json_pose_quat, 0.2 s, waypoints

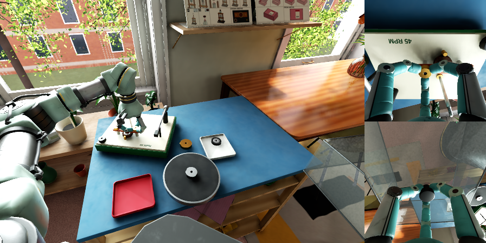R 399 -332 302, 0 0 -100, 0 100 0, 15, tips 0 -13 144, 14 10 144, -13 10 145. L 496 427 78, 0 0 -100, -72 69 0, 20, tips 0 18 132, 16 -9 132, -16 -9 132. Base. Head 24 38. Camera 105 35 532, 72 32 -62, 41 -91 0
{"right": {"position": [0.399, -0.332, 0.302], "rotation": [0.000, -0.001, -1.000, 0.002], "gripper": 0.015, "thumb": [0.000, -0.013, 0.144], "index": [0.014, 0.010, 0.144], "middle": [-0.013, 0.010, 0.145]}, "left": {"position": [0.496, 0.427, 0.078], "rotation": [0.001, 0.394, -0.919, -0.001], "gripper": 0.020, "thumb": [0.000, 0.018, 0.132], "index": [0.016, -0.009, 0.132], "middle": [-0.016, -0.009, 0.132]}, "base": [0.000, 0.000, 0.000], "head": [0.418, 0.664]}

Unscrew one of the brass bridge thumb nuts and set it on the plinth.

{"right": {"position": [0.398, -0.332, 0.304], "rotation": [0.000, -0.001, -1.000, 0.001], "gripper": 0.041, "thumb": [0.003, 0.015, 0.124], "index": [-0.033, -0.014, 0.081], "middle": [0.033, -0.012, 0.093]}, "left": {"position": [0.496, 0.427, 0.079], "rotation": [0.000, 0.605, -0.796, -0.001], "gripper": 0.005, "thumb": [0.000, 0.002, 0.121], "index": [-0.006, 0.003, 0.115], "middle": [0.005, 0.003, 0.114]}}
